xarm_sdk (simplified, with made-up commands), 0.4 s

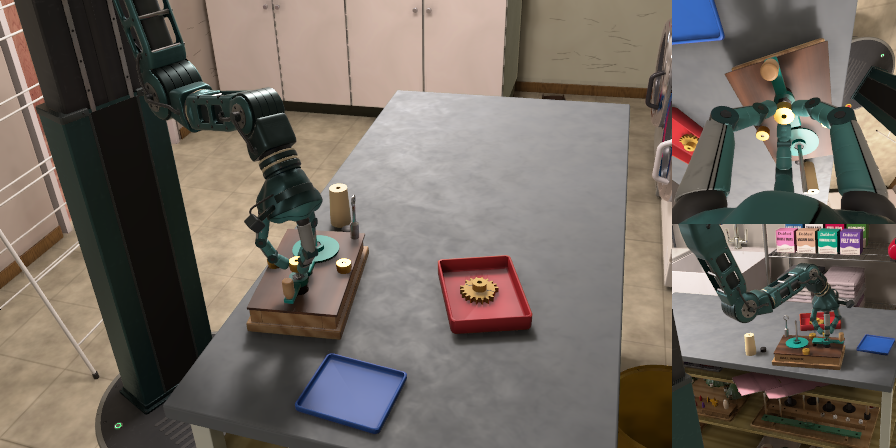R 521 -55 109, 0 0 -100, -96 27 0, 21, tips 0 -19 152, 17 10 151, -16 9 151. Base. Camera 1246 -664 747, -61 59 -52, 73 68 -7
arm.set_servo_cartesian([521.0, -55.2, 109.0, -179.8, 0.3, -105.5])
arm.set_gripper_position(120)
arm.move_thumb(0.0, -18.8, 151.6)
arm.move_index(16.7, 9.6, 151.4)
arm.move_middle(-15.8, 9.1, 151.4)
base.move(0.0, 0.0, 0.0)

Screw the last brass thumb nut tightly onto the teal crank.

arm.set_servo_cartesian([520.9, -55.4, 95.6, -179.9, 0.3, -105.5])
arm.set_gripper_position(35)
arm.move_thumb(0.0, -10.2, 148.1)
arm.move_index(6.6, -0.4, 145.4)
arm.move_middle(-6.8, 2.1, 146.4)
base.move(0.1, 0.0, 0.0)
